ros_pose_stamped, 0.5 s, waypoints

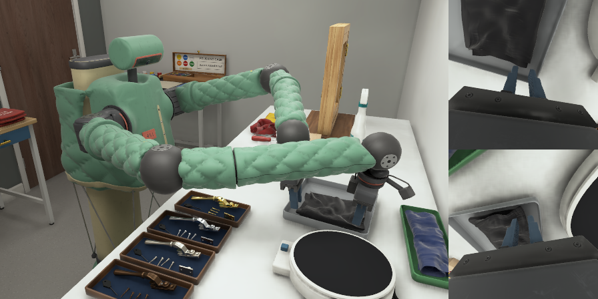R 989 -231 53, -10 15 -98, -5 -99 -14, 20. L 820 -225 51, 9 15 -99, -2 -99 -15, 23. Base. Camera 1003 -1059 558, -41 83 -39, 90 45 0
right_pose: {position: {x: 0.9887, y: -0.2312, z: 0.0527}, orientation: {x: -0.996, y: 0.023, z: 0.052, w: 0.074}}
right_gripper: {position: 0.0202}
left_pose: {position: {x: 0.8205, y: -0.2250, z: 0.0512}, orientation: {x: -0.996, y: 0.015, z: -0.044, w: 0.074}}
left_gripper: {position: 0.0227}
base: {forward: 0.0000, left: 0.0000, turn_left: 0.000}

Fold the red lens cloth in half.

right_pose: {position: {x: 0.9840, y: -0.2240, z: 0.1221}, orientation: {x: -0.997, y: 0.018, z: 0.044, w: 0.067}}
right_gripper: {position: 0.0282}
left_pose: {position: {x: 0.7943, y: -0.1973, z: 0.1219}, orientation: {x: -0.997, y: 0.014, z: -0.046, w: 0.062}}
left_gripper: {position: 0.0247}
base: {forward: -0.0001, left: 0.0000, turn_left: 0.000}
